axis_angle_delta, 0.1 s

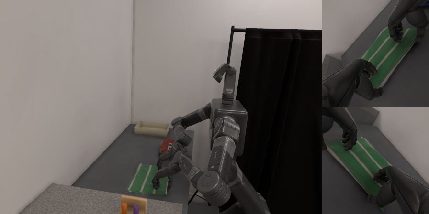R 312 30 28, -3 -1 -100, 96 29 -3, 44, tips 15 18 125, 21 76 125, 4 76 125, -13 77 121, -28 79 109. L 301 209 29, -3 1 -100, -96 29 3, 44, tips 15 -17 125, 21 -76 126, 4 -77 125, -12 -76 122, -27 -79 109. Base. Camera 178 1270 760, 15 -96 -26, -98 -17 6

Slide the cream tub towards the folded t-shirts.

right position: 0.0 0.0 0.0; gripper: 4.4; thumb: 0.0 0.0 0.0; index: 0.0 -0.1 0.0; middle: 0.0 0.1 0.0; ring: 0.0 0.0 0.0; little: 0.0 0.0 0.0
left position: 0.0 0.0 0.0; gripper: 4.5; thumb: 0.0 0.0 0.0; index: 0.0 -0.1 0.0; middle: 0.0 0.0 0.0; ring: -0.1 -0.1 0.1; little: 0.0 0.0 0.0
base: 0.0 0.0 0.0
